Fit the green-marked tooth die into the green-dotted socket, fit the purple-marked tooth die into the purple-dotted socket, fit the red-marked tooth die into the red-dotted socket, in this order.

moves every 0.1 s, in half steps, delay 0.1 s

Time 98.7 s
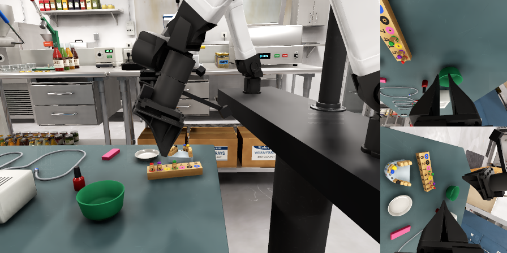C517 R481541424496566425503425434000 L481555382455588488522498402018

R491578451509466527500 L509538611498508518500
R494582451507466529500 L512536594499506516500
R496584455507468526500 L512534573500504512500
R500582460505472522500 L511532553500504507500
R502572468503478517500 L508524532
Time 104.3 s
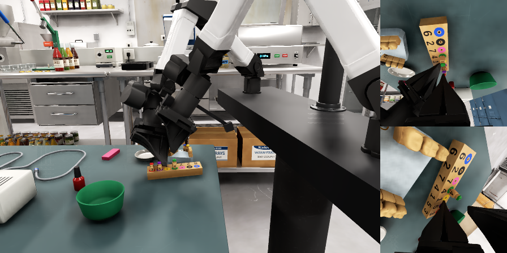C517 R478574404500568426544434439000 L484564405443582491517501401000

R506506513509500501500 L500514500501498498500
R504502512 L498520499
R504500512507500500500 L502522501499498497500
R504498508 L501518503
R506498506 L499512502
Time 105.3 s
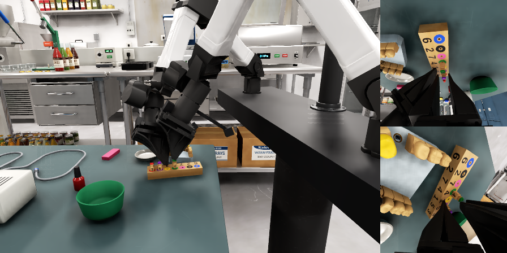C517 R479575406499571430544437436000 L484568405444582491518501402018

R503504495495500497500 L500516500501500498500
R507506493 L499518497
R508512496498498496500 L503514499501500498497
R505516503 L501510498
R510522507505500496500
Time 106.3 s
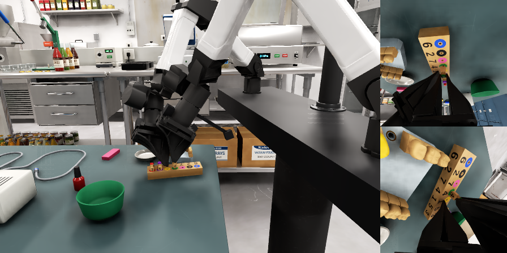C517 R479576406500570428543435437000 L484570405444583491517501402009

hold
R559616589549506484500
hold
L499502497
L488486504504498505500
L476470511505498511500
L475466510
L477464509
L483462508504498508500
L488464504504498505500
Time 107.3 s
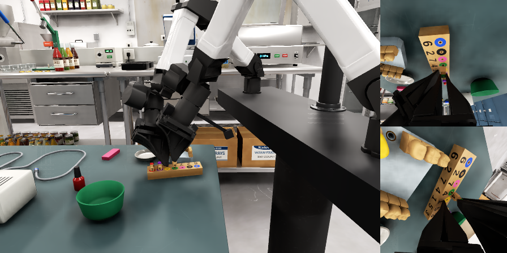C517 R480576406500570428543435437000 L484568405444582491518501402009

L488470500502498504500
L496478499502500501500
L498484499500500500500
L498488499
L497490501
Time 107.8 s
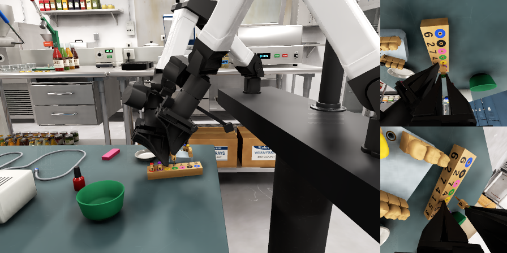C517 R480576406500570428543435437000 L484565404444582491518502402009

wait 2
R542588568537506488500
R527558546525504490500
R515528524515502495500
R505498511507500497500 L497490501500500500500
R498478518504502498500 L499480504499506497500
R498458525 L502472511499516497500
R491442547503504499500 L504470519499526494500
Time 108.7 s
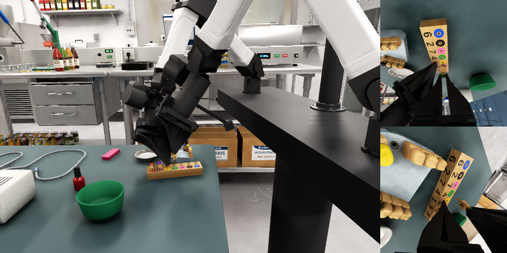C517 R481573408502571429540435436000 L485563405445583493514501401009

R484434568501508498500 L505474525500534493500
R487448589501514491500 L510482528499538490500
R498468602500516486500 L514486530499542490500
R511488608502518479500 L512486532500542493500
R518496607500518478500 L510486533502542494500
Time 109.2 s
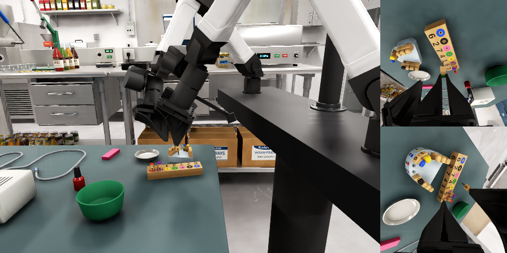C517 R479563428500571430528433432000 L487560411451587508484500401009

R518500596497518479500 L509488530503542495500
R518500579497518483500 L509488530502544497500
R515504558496514488500 L510490533504544498500
R512508539497510491500 L507490533504544501500
R506504520 L507492533504542501500
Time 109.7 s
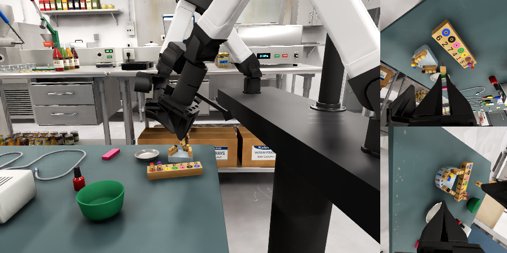C517 R482565445500570429510429430000 L490558417460588524452503412009

R503502509 L509494534504544501500
L507496533506542502500
L506500530505542503500
L507504529505542503500
L508504532505542503500
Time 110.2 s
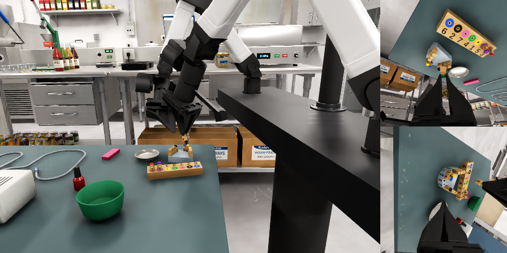C517 R482565446500570429510429430000 L491558424470587540425504434009

L508504532507542504500
L507504533507542507500
L505506529507538507500
L504510527508532505500
L503514521507526504500
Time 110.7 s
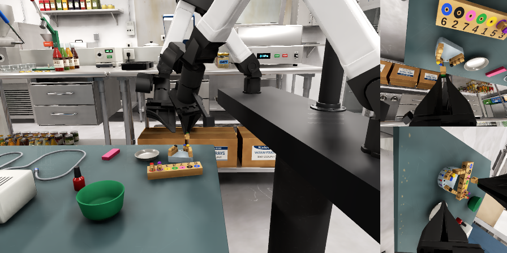C517 R482565446500570429510429430000 L493559430480583551409504459009

L505516518505520503500
L501512510
hold
hold
L501502506502502501500
hold
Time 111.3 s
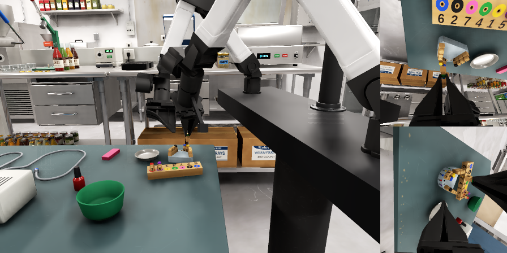C517 R482565446500570429510429430000 L494561431484582554406503467009

hold
L509510508500504500500
L513516516500506500500
L513522513
L507524507
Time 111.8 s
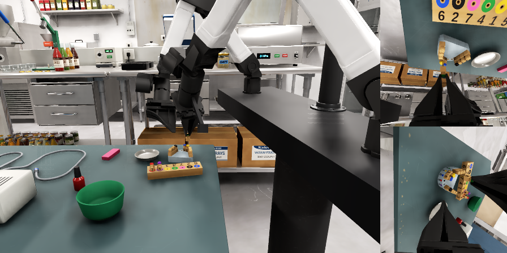C517 R482565446500570429510429430000 L495562433484582555405503468009

L502524501
L502524501
L504522501
L503518499
hold
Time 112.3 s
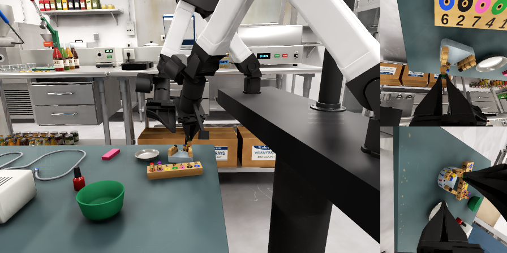C517 R482565446500570429510429430000 L495567434484582555405503469009

hold
hold
L503508499498500499500
L501510498499498497500
L501510498
L503510502
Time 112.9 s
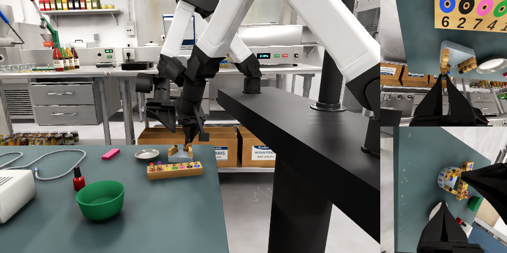C517 R482565446500570429510429430000 L495568434484582555405503468009

L501512498
L502518494498498499500
L509524494495500497500
L510528488
L510528488494498494500
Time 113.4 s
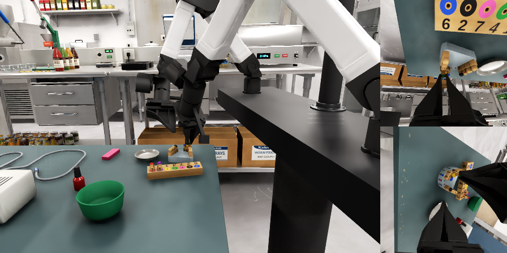C517 R482565446500570429510429430000 L495569434484582555405503468009

hold
L510524488
hold
L516526487
L523538472489500491500
L532556454481498485500
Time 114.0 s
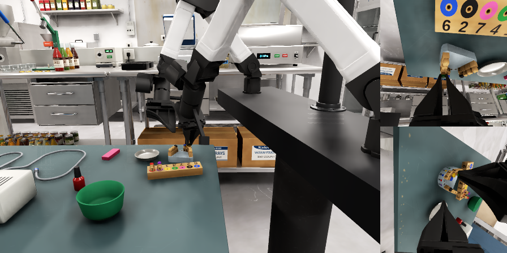C517 R482565446500570429510429430000 L495570434484582555406503467009

L551574437474498478500
L567592420465496473500
L576602409461496468500
L583608399458496465500
L585606400
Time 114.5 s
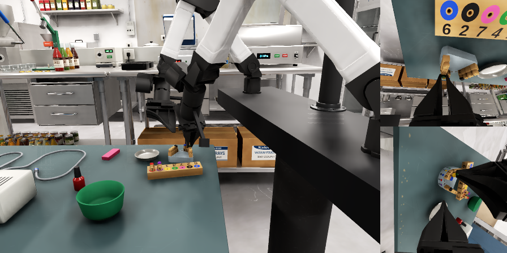C517 R482565446500570429510429430000 L495572433484583554406503467009

L582602403
L569588416465496473500
L551572433472496477500
L536556449479496484500
L524536468488498490500
L504510486495498497500
L491488506502500504500
L487484508504500505500
hold
L492490504501500503500
L495496504
L493496500501498503500
hold
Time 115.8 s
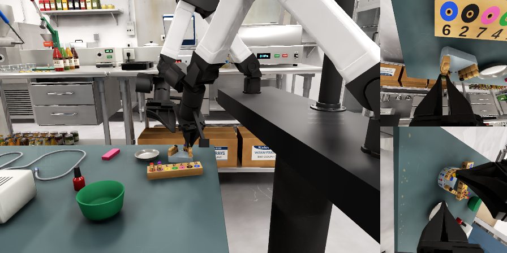C517 R482565446500570429510429430000 L495571433484582555406504467009

hold
L496498499502500501505
L497498498499500502500
L499492502499502504500
L497484501499504504500
L499478502498506506500
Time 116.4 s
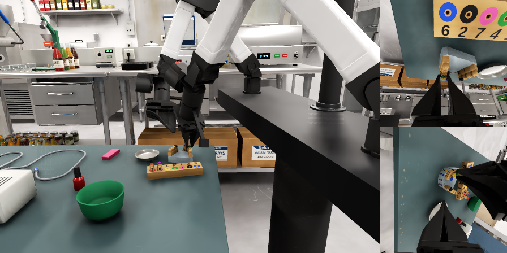C517 R482565446500570429510429430000 L495570434484582555405502468014

L501476503498508506500
L502480504
hold
hold
L500496500499502502496
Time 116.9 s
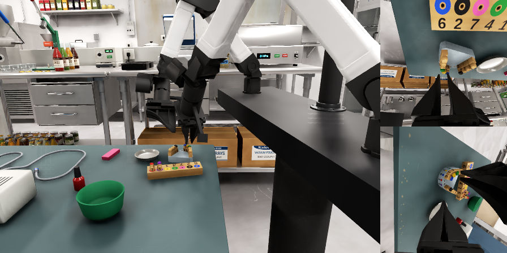C517 R482565446500570429510429430000 L495568434484582555404500471014

hold
L501494503501500503497
L501494503502500501497
hold
L502494501500502500497
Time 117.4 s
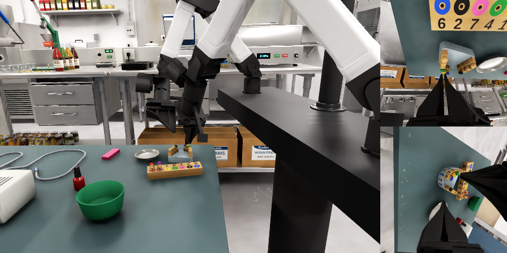C517 R482565446500570429510429430000 L495568433483582555404500471003

hold
hold
L499494504
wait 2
L499504504503500499500
L501514506504498498500
L503516507
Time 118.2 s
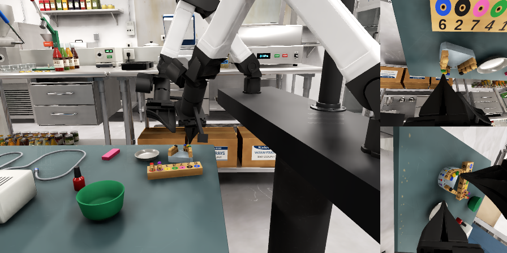C517 R482565446500570429510429430000 L495569434484582555404500471000

L503516502
L509518494498500496500
L517526485493500493500
L536548464484500487500
L552570439475498479500
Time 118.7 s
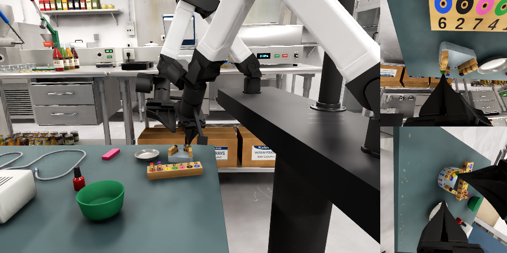C517 R482565446500570429510429430000 L495570434484581556404500471000

L568588418468496472500
L586602406460498466500
L590604403458498465500
L582600403460496466500
L568582418467496471500
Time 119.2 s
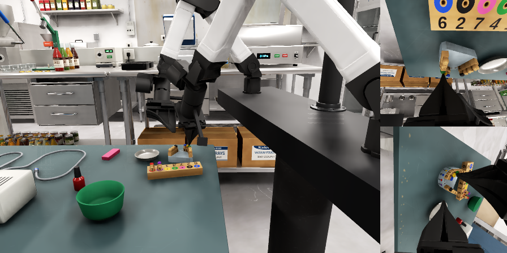C517 R482565446500570429510429430000 L495571434483582555404500471000

L554562440477498477500
L537544458482498483500
L523528472489498491500
L519524474489498491500
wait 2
L510504485493498496500
R504502498 L500482493498498499500
R494500484496500499500 L494452487497492498500
R480496465493500503500 L497430483494484494518
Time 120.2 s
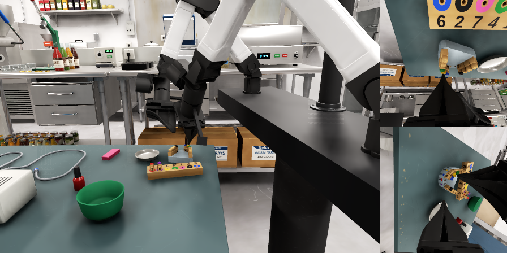C517 R482565445500570428509428431000 L494567434482581556405500470000

R467492438489498505500 L487434480494474494500
R458486415487496506500 L478454476495464497500
R459486402485496505500 L475474472495458497500
R464488398485496505500 L476484470495456497500
R473494399485494505500 L476488470495456497500
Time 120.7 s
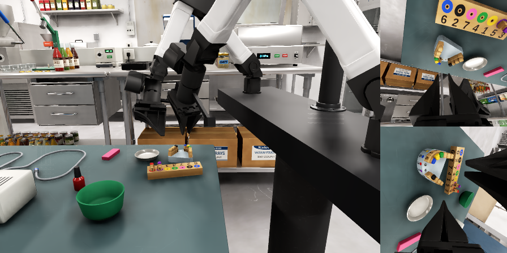C517 R473562427499562422514423438000 L491559428473585545416502445018

R479500398483494503500 L476488467496456499500
R487514407487494501500 L476488467497456501500
R496524423488496500500 L478488469497458501500
R501532448493496500500 L480494468498456499500
R503530466 L481496466497456501500
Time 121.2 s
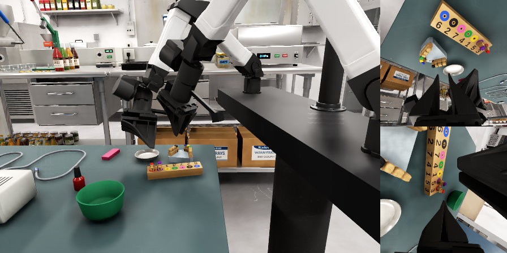C517 R470565408500555416518417446000 L486558421460586531440501420018

R502522482 L479494467499456502500
L479494467498456503500
L479496467499456504500
L479496467501456506500
L477498466501458506500
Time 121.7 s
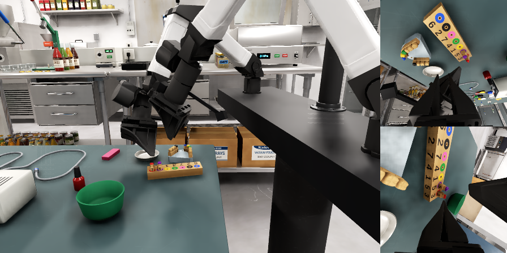C517 R470568407501554416518417447000 L481558413450586514471499404018

L477500466500458507500
L477504466502456508500
L480512465502456508500
L481522466502462508500
L485530468500468507500
